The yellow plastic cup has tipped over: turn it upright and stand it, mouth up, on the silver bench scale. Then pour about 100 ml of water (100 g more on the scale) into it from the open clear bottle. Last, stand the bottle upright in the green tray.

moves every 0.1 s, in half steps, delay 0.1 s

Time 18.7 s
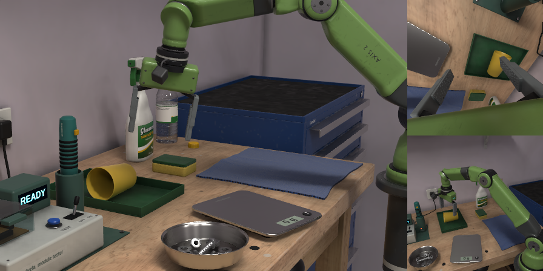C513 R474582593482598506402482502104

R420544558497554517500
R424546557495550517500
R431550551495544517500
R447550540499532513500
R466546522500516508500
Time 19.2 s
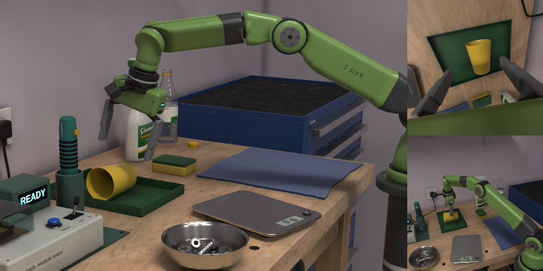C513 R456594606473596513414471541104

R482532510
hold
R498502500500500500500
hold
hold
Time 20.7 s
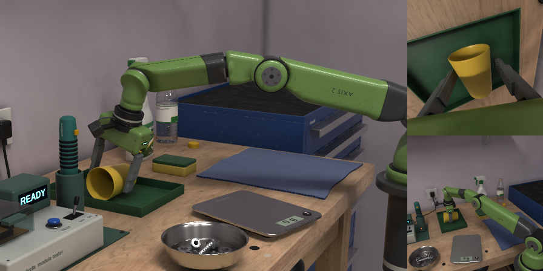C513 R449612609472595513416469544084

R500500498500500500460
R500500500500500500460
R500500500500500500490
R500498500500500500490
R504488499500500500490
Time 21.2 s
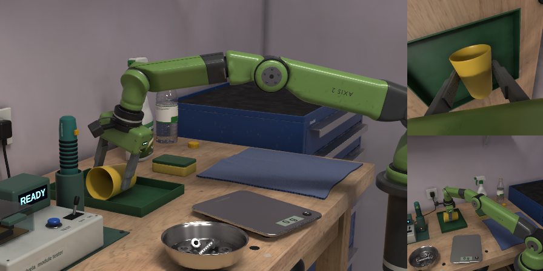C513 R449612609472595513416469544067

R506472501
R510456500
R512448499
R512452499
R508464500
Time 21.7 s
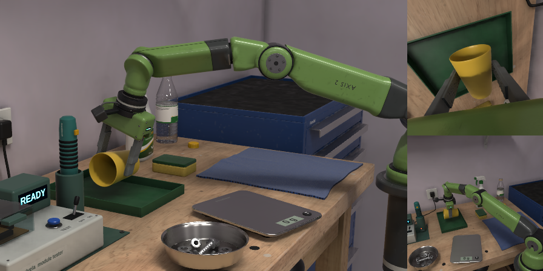C513 R452602609472595513416469544067

R506482499
R502492500
hold
hold
hold
R507500494493494497500
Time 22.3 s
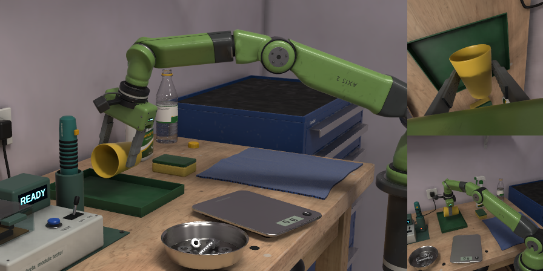C513 R452600609472595513416469544067

R518498488485490495500
R531492481472484492500
R542488475463480489500
R553488470456476487500
R562488466452474488500
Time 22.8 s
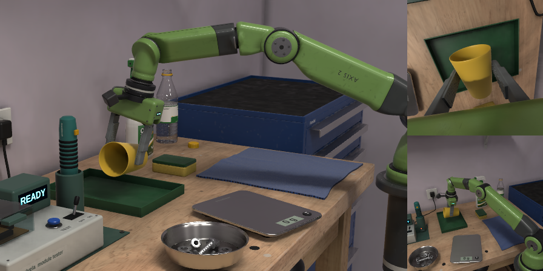C513 R459598605478597490409484538067

R566486464449472490500
R568484463447472493500
R570484465447474493500
R574484464447474493500
R574486464448474497500
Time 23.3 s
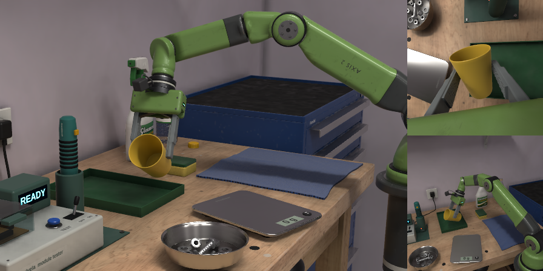C513 R478594595495581441401505515067

R576486465447476499500
R576488465447478499500
R576490465447480499500
R579492467447480499500
R579494469447482501500
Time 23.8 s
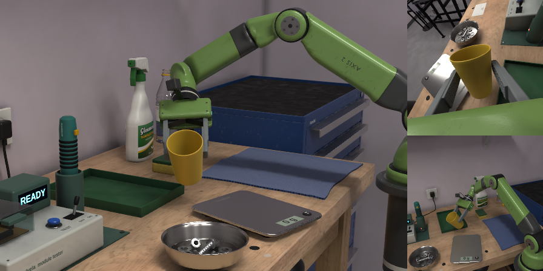C513 R496592587507550413400507495067

R577496467449484503500
R573500470451486502500
R561508477459488500500
R543520483469492500500
R525534491484494501500
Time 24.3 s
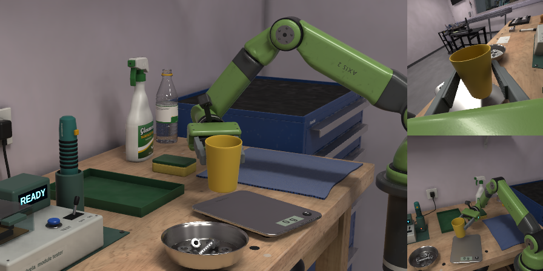C513 R513592580517512402402500482067

R509540496
R502538500
R500528500
R500514500
hold
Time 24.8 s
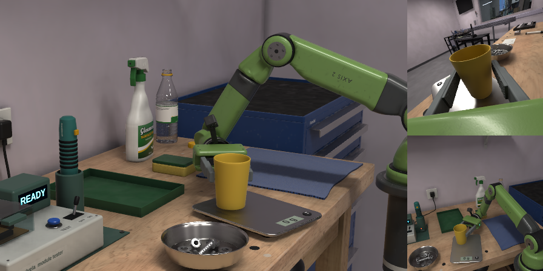C513 R515600579519507402402499481067

hold
R500500500
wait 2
R500502500
R500504500500500500523
hold
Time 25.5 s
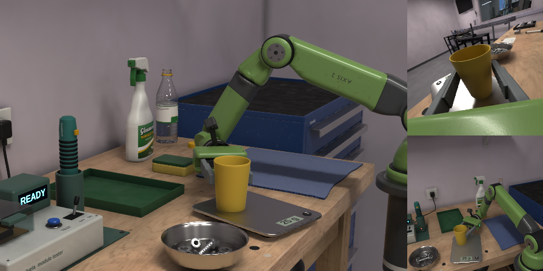C513 R515601579519508402402499481068

hold
hold
hold
hold
R498496511500500500514
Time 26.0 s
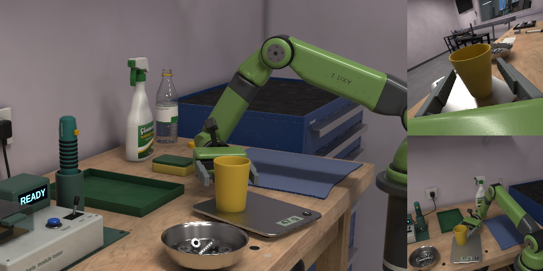C513 R515601579519508402402499481090

R494490530
R488482558500502500500
R483476583500506500500
R475476603500520500500
R468482611498540500500
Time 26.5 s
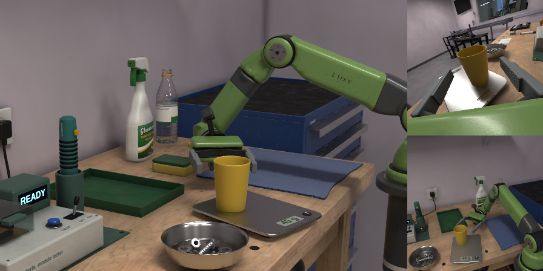C513 R511596595513508401401499487104

R465490616497554503500
R465494614497560503500
R466496611498560500500
R468498609500562500500
R468498611500562500500
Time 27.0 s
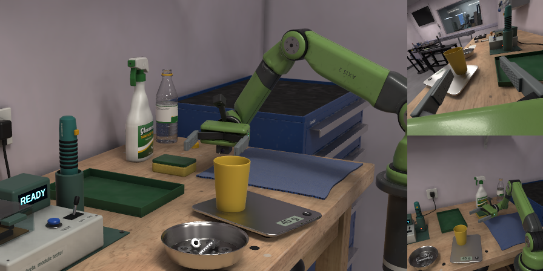C513 R503595624463506407407498537104

R469498613500562502500
R471500613500562500500
R475500614500562500500
R476498618500562500500
R478500619500562500500
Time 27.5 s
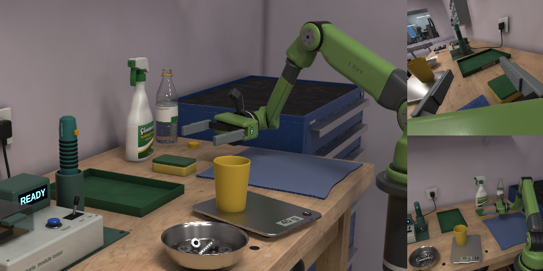C513 R495594654420505441440497580104

R480500619500562498500
R483498620500562498500
R485498620500560498500
R488500619500560498500
R490498617500560498500
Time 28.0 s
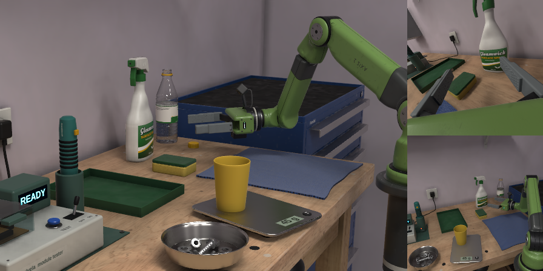C513 R491594685401506490490499599104

R492498616500560498500
R493498614500556498500
R493498614500556498500
R490498608498554498500
R485498603498550498500
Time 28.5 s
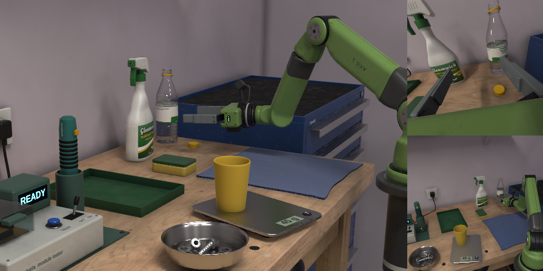C513 R490594715408508539540500592104

R479500584498536498500
R469502556500520498500
R471502527
R481500508
hold
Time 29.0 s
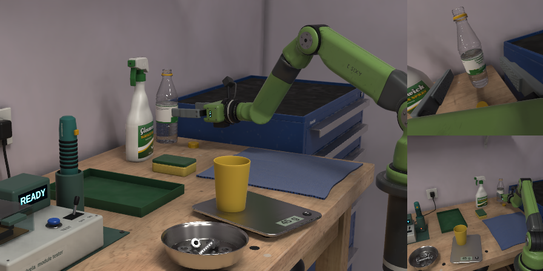C513 R485594728417509555555500584104

hold
hold
R498500498
hold
R498500498
R498500498
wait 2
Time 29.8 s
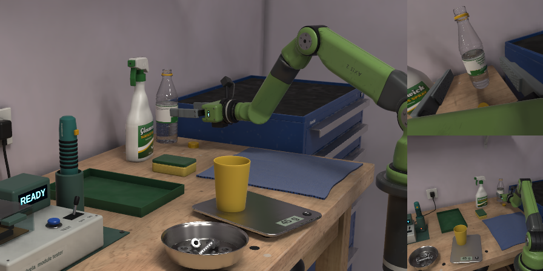C513 R484594728417509554555500584104

R487502507
R472504514
R454506524
R444506534
R440506537
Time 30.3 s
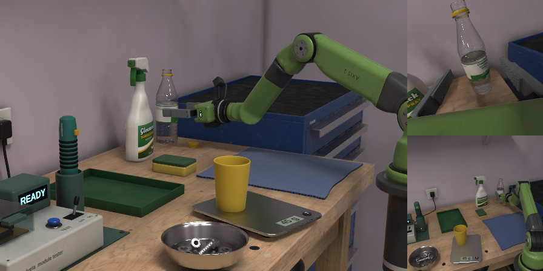C513 R475595733416509554555500584104

R446504534
R459504527
R473504518500500500474
R482502512
R486500509
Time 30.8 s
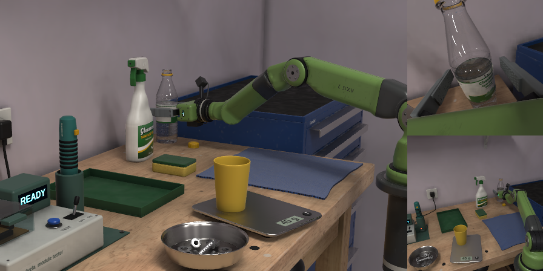C513 R466596739416509554554500584104

hold
hold
hold
R500500500500500500460
R500500500500500500460
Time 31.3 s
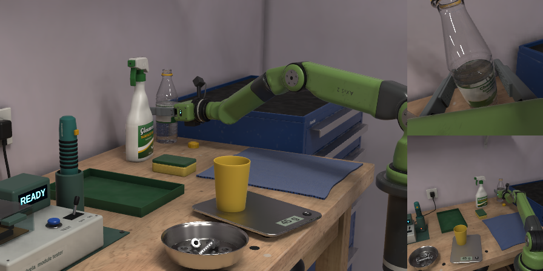C513 R465596740416509554554500584071

R500500500500500500460
R500500500500500500490
R500500500500500500490
R500500500500500500490
R503490497500500500490
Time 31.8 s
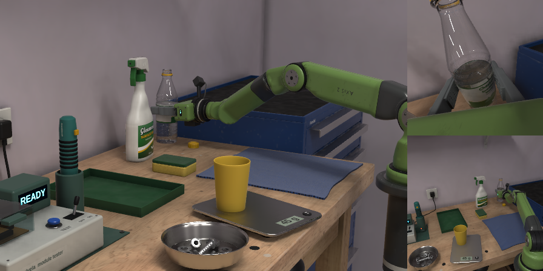C513 R465596740416509554555500584060

R509472494500500500490
R512454491
R514446491
R513456493
hold
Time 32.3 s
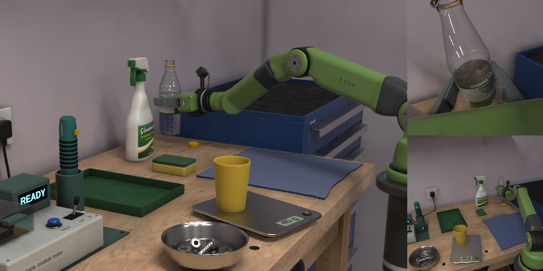C513 R468587738417509554555500584060

R502492500
hold
hold
hold
hold
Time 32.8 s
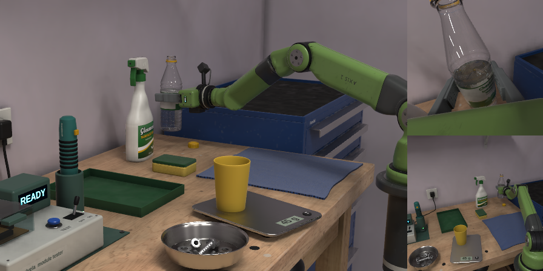C513 R468586738416509554555500584060

hold
R500498502
hold
hold
hold
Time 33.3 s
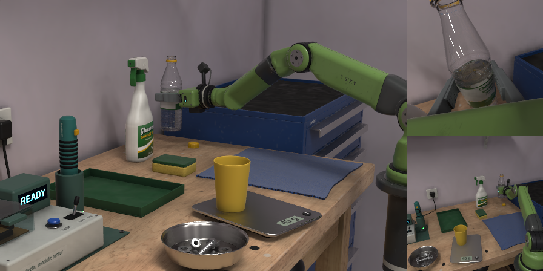C513 R468586738416509554555500584060

R503496485500494500500
R507494466500488500500
R514492442500480500500
R518490421500472500500
R526486400500464500500
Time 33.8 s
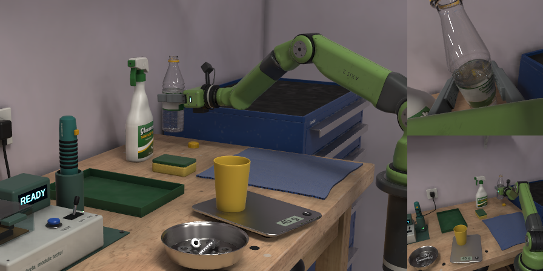C513 R471585727410509543543500590060

R531486387500458500500
R536486380500456500500
R539486375500456500500
R541486375500456502500
R543486374500454502500
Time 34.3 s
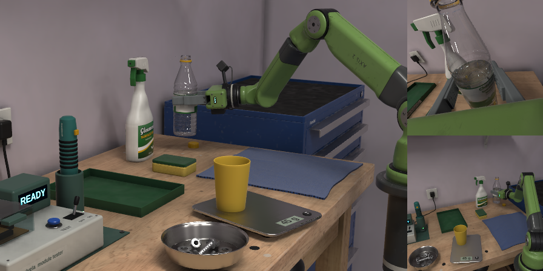C513 R480581697401509508508500600060

R545488376500454500500
R548488377500454500500
R549488375500454500500
R550490377500456502500
R553490374500454502500
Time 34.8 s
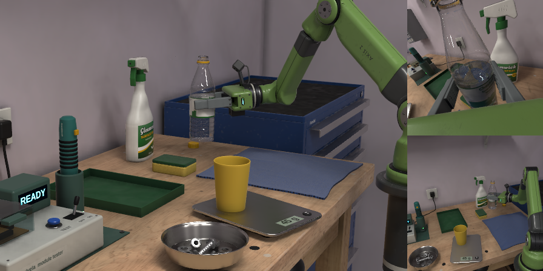C513 R493578665405509470470500595060

R555492376500454500500
R556492378500454500500
R558494377500454500500
R560494379500454498500
R563496382496454493500
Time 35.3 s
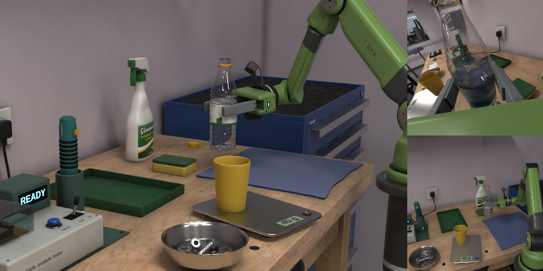C513 R509577632426510433433501574060

R565498384493456487500
R566502388490456484500
R565504390489458478500
R565504394488458474500
R566504398488458472500
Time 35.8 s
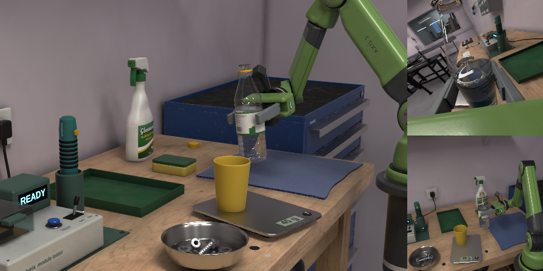C513 R524577607454513412414518548060

R565506400487460470500
R561508403487462468500
R560512406486462464500
R553516413488464462500
R546522419489468459500
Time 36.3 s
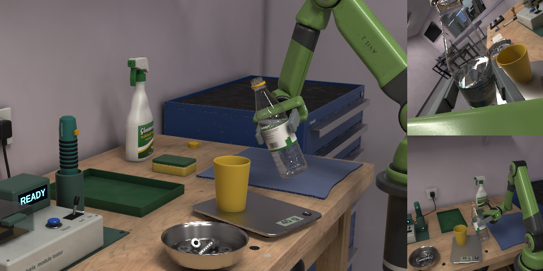C513 R540580580493510401415551511060

R537524435491474457500
R529526455492482453500
R520526477496490450500
R511524494499498449500
R506520501500500451500
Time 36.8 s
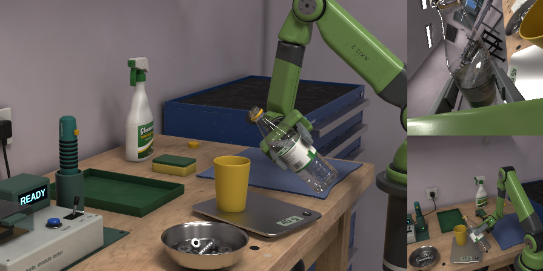C513 R546586572506505400439579500060

R506514501501500457500
R504506499499500467500
R504500499500500480500
R502498500499500488500
hold
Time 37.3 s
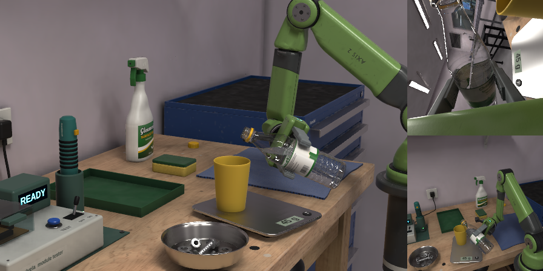C513 R547588572507503400462592500060

R500498500
hold
hold
R502496502499500488500
R504494501501500475500
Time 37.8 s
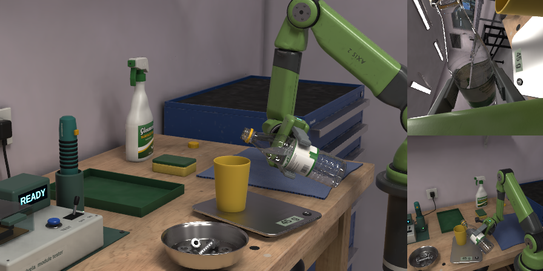C513 R547587572507503400464593500060

R504488499499500467500
R502484500499500467500
R500480500500500469500
R500480500500500473500
R500484500499500478500
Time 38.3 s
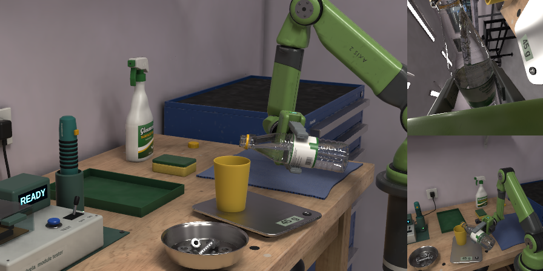C513 R548584572508501400490600500060

R500488500499500484500
hold
hold
hold
hold
